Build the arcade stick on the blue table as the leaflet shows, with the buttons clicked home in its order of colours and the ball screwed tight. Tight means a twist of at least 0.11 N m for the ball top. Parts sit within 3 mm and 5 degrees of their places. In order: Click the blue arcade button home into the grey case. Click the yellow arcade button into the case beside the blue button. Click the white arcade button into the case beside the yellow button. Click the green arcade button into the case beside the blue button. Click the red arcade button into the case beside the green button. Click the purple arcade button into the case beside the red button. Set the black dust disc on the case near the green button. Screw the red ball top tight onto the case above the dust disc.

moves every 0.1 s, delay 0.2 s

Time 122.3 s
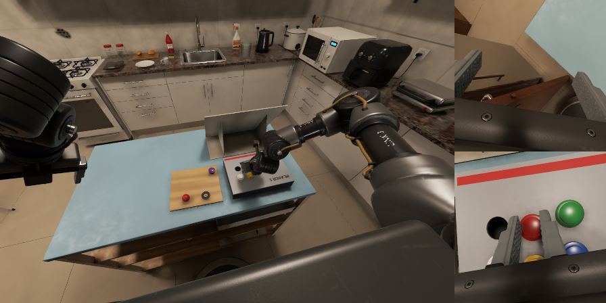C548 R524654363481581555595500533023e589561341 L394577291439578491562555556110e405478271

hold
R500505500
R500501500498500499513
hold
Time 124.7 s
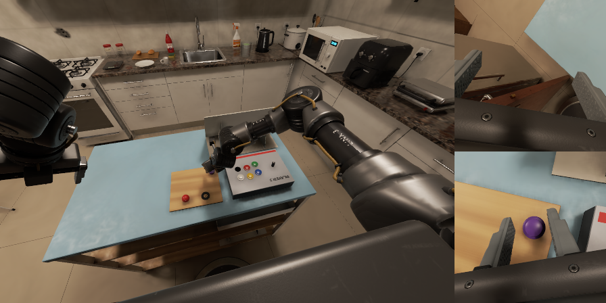C548 R479654362466583545580500560040e554562344 L394578291438578491562555556110e405478271

R501508500
R502515500
R502518500
R501514500
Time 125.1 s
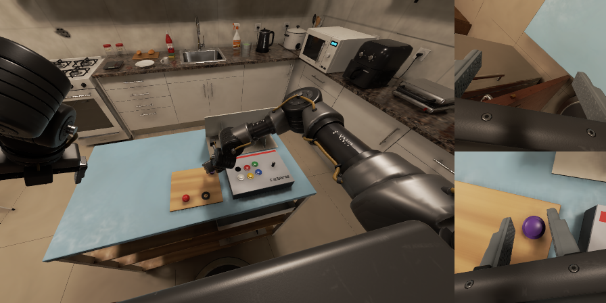C548 R479657362466583545580500560040e554564344 L394578291439578491562555556110e405478271

R500509500
hold
hold
R500499499500500500460
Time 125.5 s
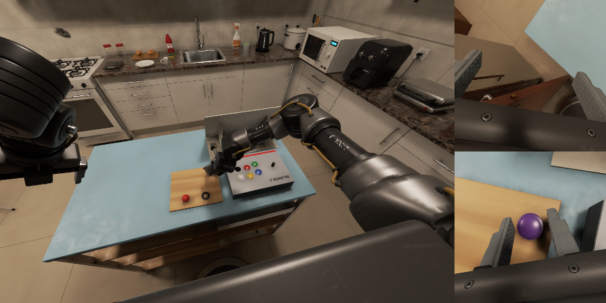C548 R479661362466583545580500560040e554567343 L394578291439578491562555556110e405478271

hold
hold
hold
hold
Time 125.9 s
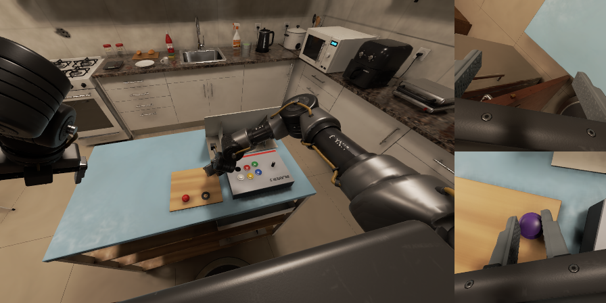C548 R479661362466583545580500560023e554567343 L394578291439578491562555556110e405478271

hold
R500487500
R501472500
R504458500e506468504
R510452499500501500500e510462503
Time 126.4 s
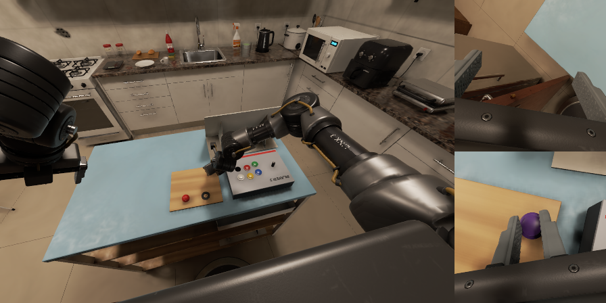C548 R479656362466583545580500560022e555563343 L394578291439578491562555556110e405478270

R524457498500503500500e520464502
R539467497500506500500e529470501
R550483496500508500500
R555494496500509500500
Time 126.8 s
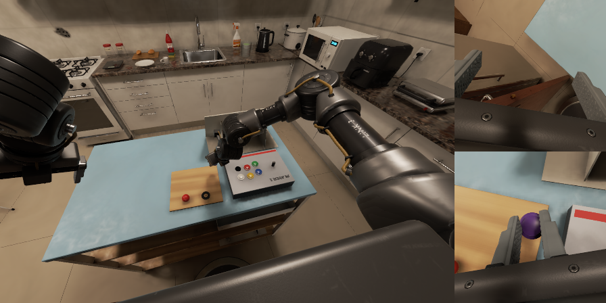C548 R488639361468582546582500557022e563549345 L394577291439578491562555556110e405478270

R554506497500509499500
R547514497500509499500
R530521498499507500500
R513523499500505500500
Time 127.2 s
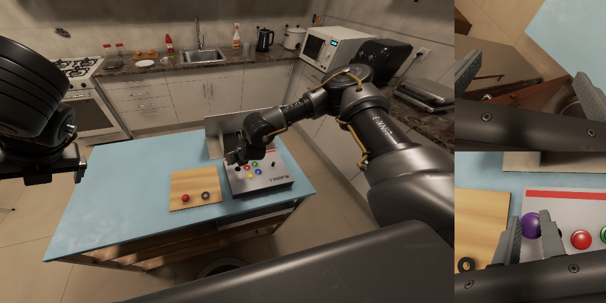C548 R509640360474583550589500546022e578549343 L394577291438578491562555556110e405478270

R504516500
R500506500
R500500500
hold
